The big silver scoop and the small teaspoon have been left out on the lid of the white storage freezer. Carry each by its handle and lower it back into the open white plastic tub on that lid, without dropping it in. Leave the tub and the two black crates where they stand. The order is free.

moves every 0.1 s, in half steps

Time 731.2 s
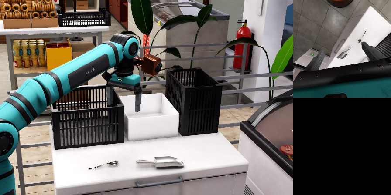C521 R486645594500600500413500548110

R499498498500500500460
R502508506499504498460
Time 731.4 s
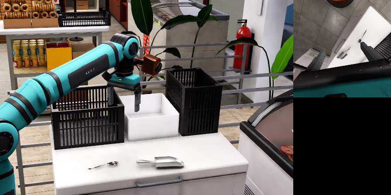C521 R486645594500600500413500548093

R509524518501508497460
R519548536498516494460
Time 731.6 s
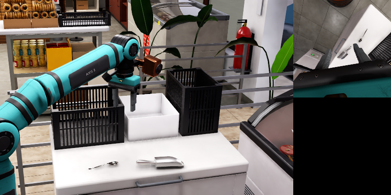C521 R487647596501600500414501551054

R527568552499522491473
R533584564498528489500
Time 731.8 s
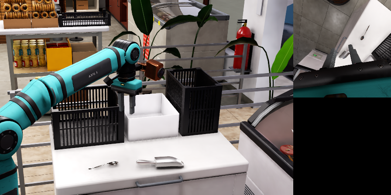C521 R489653600503600499418503557038

R539594573497530488500
R540596574497534488500
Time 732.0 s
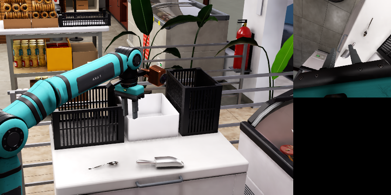C521 R493661607506600497423507564038

R541596576496536486500
R540592574493540486500
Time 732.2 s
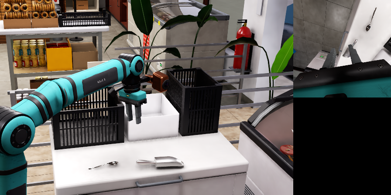C521 R496670613510599495431510572038

R540592574493540486500
R539590570491542487500
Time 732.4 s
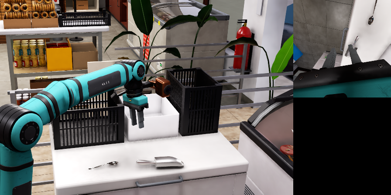C521 R500677620513599491441515579038

R538588568491542487500
R536586565491542487500
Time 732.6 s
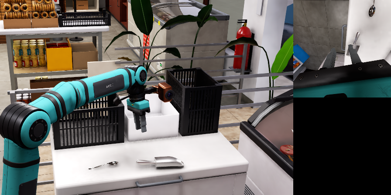C521 R503685625515598486452519586038

R536586565490542488500
R535588568490542488500
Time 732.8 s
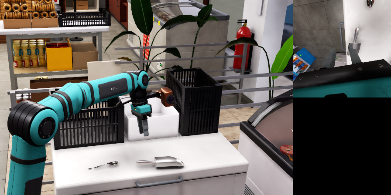C521 R506693631517597482464523590038

R535592568488540489500
R536598565489536491500
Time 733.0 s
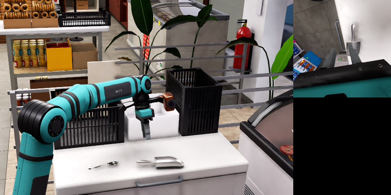C521 R509701637517596476475528593038

R535604556490532492500
R528598542492524496500
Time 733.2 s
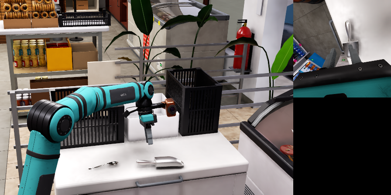C521 R512710642517594472485531594038

R518584524496514498500
R510558508499506498500
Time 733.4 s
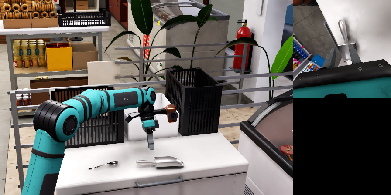C521 R514717644516594470489532594038

hold
hold
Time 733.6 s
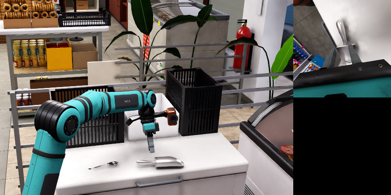C521 R514719644516594470489532594038

R499500498500500500500
hold
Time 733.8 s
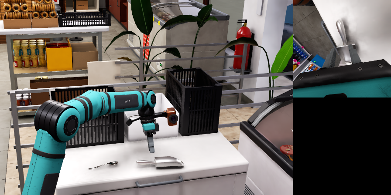C521 R514719644516594470489532594038

hold
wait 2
R498494497
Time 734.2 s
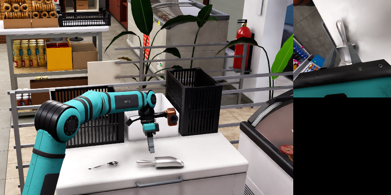C521 R514720644516594470489532594038

hold
hold
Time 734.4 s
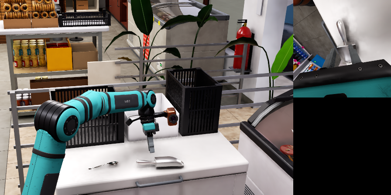C521 R514719644516594470489532594038

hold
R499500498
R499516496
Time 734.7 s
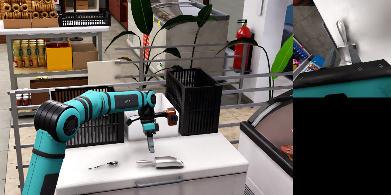C521 R514719644516594470489532594038

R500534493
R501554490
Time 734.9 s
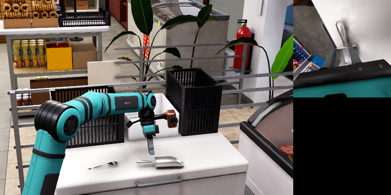C521 R514723643516594470489532594038

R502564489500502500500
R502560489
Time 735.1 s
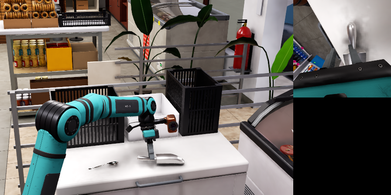C521 R514729642516594469490532594038

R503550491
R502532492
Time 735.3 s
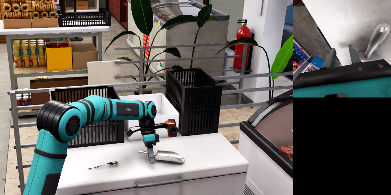C521 R515733642516594469490532594038

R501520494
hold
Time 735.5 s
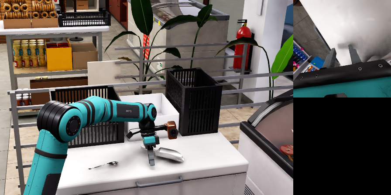C521 R515735641516594470490532594038

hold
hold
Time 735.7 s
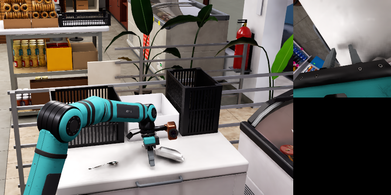C521 R515735641516594470490532594038

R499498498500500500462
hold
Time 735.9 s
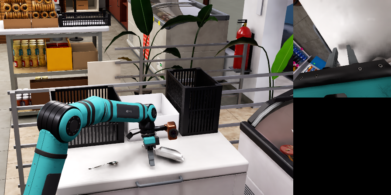C521 R515735641516594470490532594016

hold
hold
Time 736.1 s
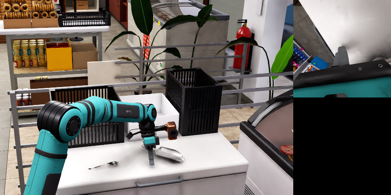C521 R515735641516594469490532594000

hold
hold
R498478501500500500538
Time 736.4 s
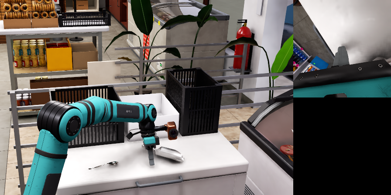C521 R515735641516594469490532594000

R499458506500504500500
R502434521501512502500
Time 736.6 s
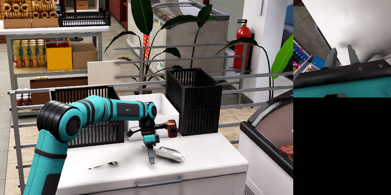C521 R515731642515594469491532594038

R504426538502522503500
R506432556502532506500
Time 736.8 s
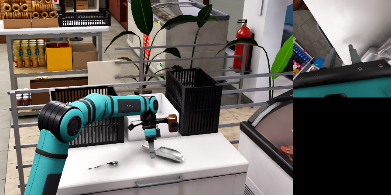C521 R515725645512594469497531595038

R506442568502538506500
R509454571503542508500
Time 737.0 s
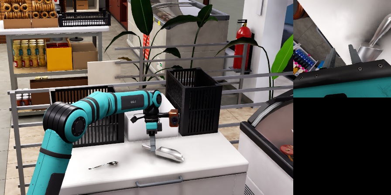C521 R516720651507595468507531595038

R509464571504542507500
R510474573504544507500
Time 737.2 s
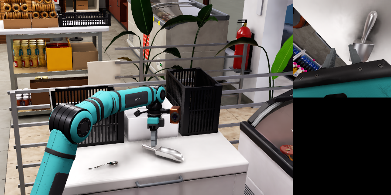C521 R517718657501595469518530594038

R509482575504542507500
R510490573504538507500
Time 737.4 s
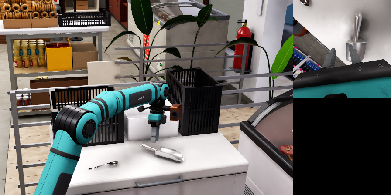C521 R518716664496595470530529591038

R510498565503532505500
R506510549502524503500
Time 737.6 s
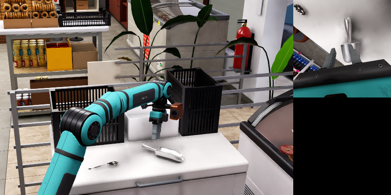C521 R519716670492596472537529588038

R502520532502516503500
R500520514
